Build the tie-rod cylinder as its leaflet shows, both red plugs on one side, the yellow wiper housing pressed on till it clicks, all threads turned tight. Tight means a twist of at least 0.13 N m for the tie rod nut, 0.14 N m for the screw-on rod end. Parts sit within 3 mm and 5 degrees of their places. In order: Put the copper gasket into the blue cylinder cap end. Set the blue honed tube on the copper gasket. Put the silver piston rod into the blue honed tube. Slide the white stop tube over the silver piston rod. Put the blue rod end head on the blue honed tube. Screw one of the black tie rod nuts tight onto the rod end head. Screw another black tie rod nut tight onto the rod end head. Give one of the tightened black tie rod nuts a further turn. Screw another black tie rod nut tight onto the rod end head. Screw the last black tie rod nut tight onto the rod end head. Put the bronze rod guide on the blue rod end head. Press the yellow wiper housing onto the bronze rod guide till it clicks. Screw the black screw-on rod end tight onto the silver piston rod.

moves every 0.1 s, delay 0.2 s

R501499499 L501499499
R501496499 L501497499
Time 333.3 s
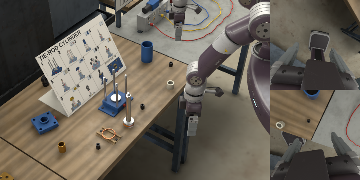C543 R553790664500600501503499600094e589685629 L552777502500600499503501600094e593664495

R501489499e500491500 L501490499e500491500
R501480499e500482500 L501481499e500482500
R501474499e500477500 L501476499e500477500
R501473499e501476499 L502474499e502477500
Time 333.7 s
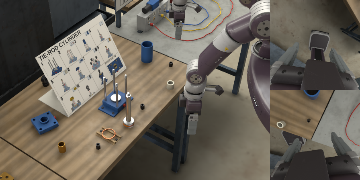C543 R553787664500600500503500600094e589683629 L552774502500600499503501600094e594663495

R501476499e500478500 L501476499e501478500
R501480499e499481501 L501480499e498480500
R501485499e498484502 L501486499e495483501
L501493499e496491500
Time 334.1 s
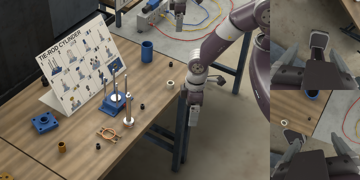C543 R553777664500600500503500600094e589673628 L552763502500600499503501600094e594653495

hold
hold
hold
hold
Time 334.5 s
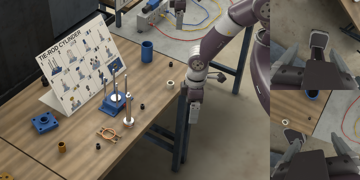C543 R553774664500600500503500600094e589669629 L552761502501600499503501600094e593648495

B501501499
B505504494
B512509484
B520515472
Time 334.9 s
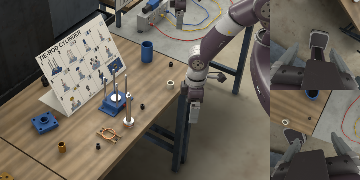C543 R553774664500600500503500600094e589669629 L552761502500600499503501600094e593648495

B528521461
B535527452
B541531444
B547534436
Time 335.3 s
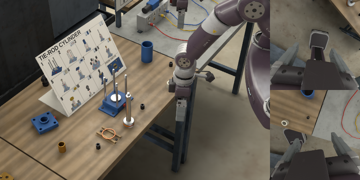C543 R556774666499600500511500599094e588669627 L542761504500600499510501599094e582648494

B552536430
B554538427
B556539425
B557540424
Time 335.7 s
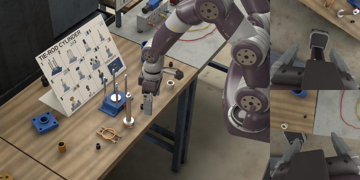C543 R561774668500600501532499595094e586669624 L513761513500600499531501595094e555648494

B555539426
B552537430
B548534435
B544532441
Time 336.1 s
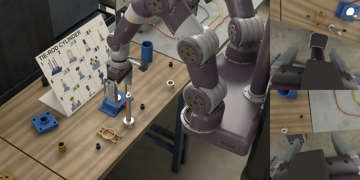C543 R567774669500600501552499585094e582669621 L486761529500600499552500586094e523648501

B537528449
B531523457
B523517468
B515512479
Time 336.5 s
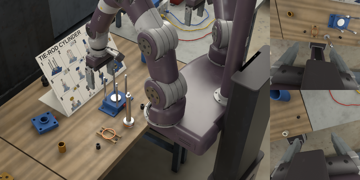C543 R573774669500600501566499575094e579669619 L469761544500600499565500576094e499648512

B507506490
hold
hold
hold
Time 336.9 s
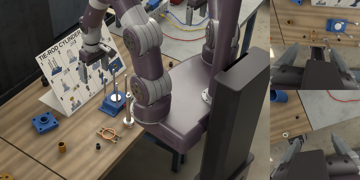C543 R574774669500600501570499572094e577669618 L464761550500600499569500572094e490648517

hold
hold
hold
hold
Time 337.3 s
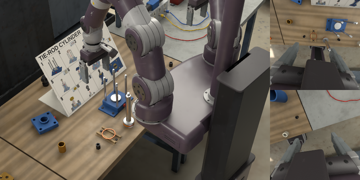C543 R575774669500600501570500572094e577669619 L464761550500600499569501572094e490648517

hold
hold
L502513496500499500484
L504529494500498500500
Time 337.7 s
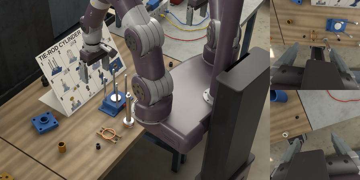C543 R575774669500600501570500572094e577669618 L464761550500600499569501572094e490648517

L506544491501497500500
L508554489501496500500
L509558488501496500500
L509559488501496500500
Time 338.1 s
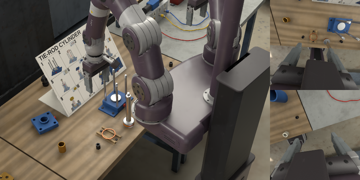C543 R575774669500600501570500572094e577669618 L466775548500600499567500574078e486654522

L509559488501496501500
L509559487500496501500
L510558487500496501500
L509556488501496501500e488555518
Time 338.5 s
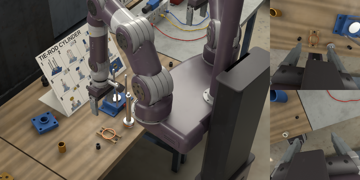C543 R575774669500600501570500572094e577669618 L470801543501600499562500578078e478672534

L507546491501497501500
L505533494501498500500
L503518496
hold
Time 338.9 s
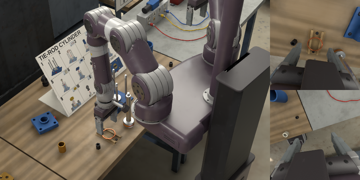C543 R575774669500600501570500572094e577669618 L474823539500600499558501581078e473694541

L500500499501500501500
hold
hold
hold
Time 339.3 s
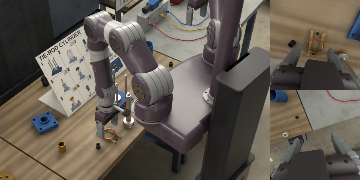C543 R575774669500600501570500572094e577669618 L474826539500600500558500582078e472699542

hold
L500499498
L500498497
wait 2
L500500499
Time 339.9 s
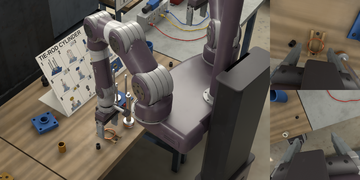C543 R575774669500600501570500572094e577669619 L474826539500600500558500582078e472699542

hold
L500503499
L501510500
L501515500
L501514499
L501509499
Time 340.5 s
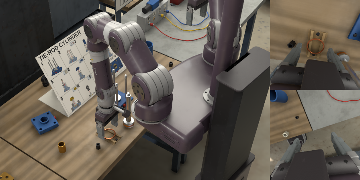C543 R575774669500600501570500572094e577669619 L474828539500600500558500582078e472701542

L501504499
hold
hold
L500499498500500500497
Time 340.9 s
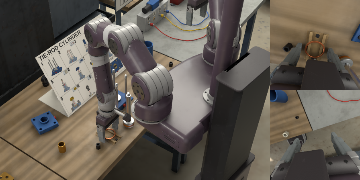C543 R575774669500600501570500572094e577669619 L475833539500600500558500582078e472706543

hold
L499499499500500500497
hold
L500500499500500500497
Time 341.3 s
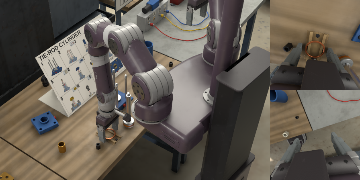C543 R575774669500600501570500572094e577669619 L475833539500600500558500582075e472706543

hold
L500499499500500500497
L500499499
L500499499501500500497
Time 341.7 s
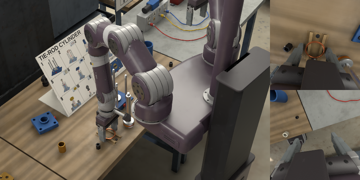C543 R575774669500600501570500572094e577669619 L474833539500600500558500582069e472706543

hold
L500500498500500500497
hold
L500499499500500500497
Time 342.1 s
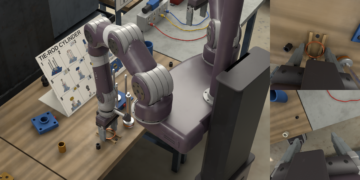C543 R575774669500600501570500572094e577669619 L474832539500600500558500582063e472706543

hold
L500499499500500500497
hold
hold
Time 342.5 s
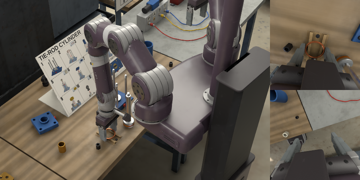C543 R575774669500600501570500572094e577669619 L474832539500600500558500582058e472706543

hold
L501486501
L501471505
L502459513
L503452520
L504448525
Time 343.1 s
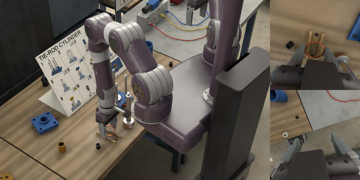C543 R574774669500600501570500572094e577669619 L474828540500600500558500582058e473700543

L504448527500500499500
L504449529
L504452532
L506461540
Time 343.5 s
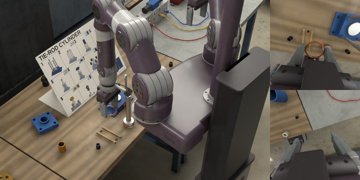C543 R575774669500600501570500572094e577669619 L476808549500600500558500582058e481679542

L507472548
L508486552
L507495551
L506499541
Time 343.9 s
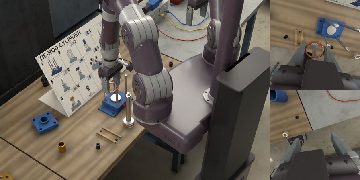C543 R575774669500600501570499572094e577669619 L478789568499600500558501582058e490668541

L504499527
L502499512
hold
hold
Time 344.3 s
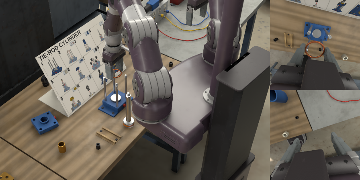C543 R575774669500600501570500572094e577669618 L480788586500600499558501582058e494674548

hold
L499508499
L499518500
L499527499
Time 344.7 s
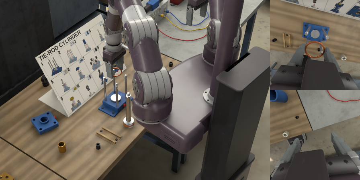C543 R575774669500600501570500572094e577669618 L480788586500600500558500582058e494674548

L499534499501500500500
L500538498
L500539498
L500540499
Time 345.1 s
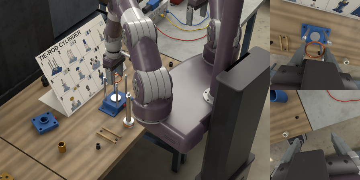C543 R575774669500600501570500572094e577669618 L480797587500600499558501582058e492683552

L500539499
L500532499
L500523498
L500512498
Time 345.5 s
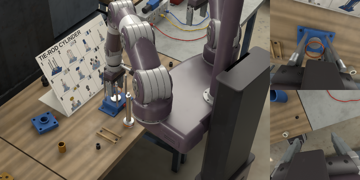C543 R575774669500600501570500572094e577669618 L480815587500600499558500582058e491698557

hold
hold
L500499499
L500500499
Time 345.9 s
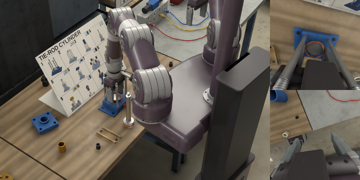C543 R575774669500600501570500572094e577669618 L480824587500600500558500582058e490704557

L500502499
L500505499
L501507499
L501506500
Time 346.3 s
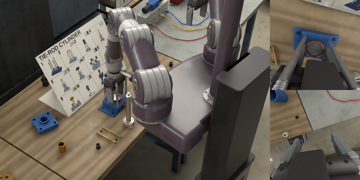C543 R575774669500600501570500572094e577669618 L480824587500600500558500582058e490704558

L500503499
hold
hold
hold
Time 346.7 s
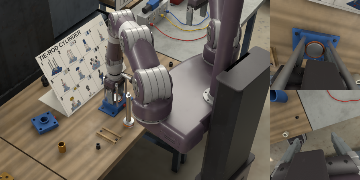C543 R575774669500600501570500572094e577669618 L480827587500600500558500582058e491707558

L500500499500500500508
hold
hold
hold
hold
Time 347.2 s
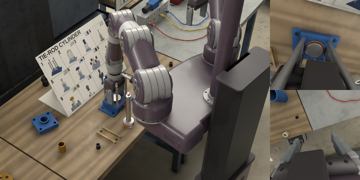C543 R575774669500600501570500572094e577669618 L480827587500600500558500582066e491707558

hold
R487505498500500500486 L500486498
R473513499 L500471498
R460520499 L499459499
R451525499500501500500 L499454499
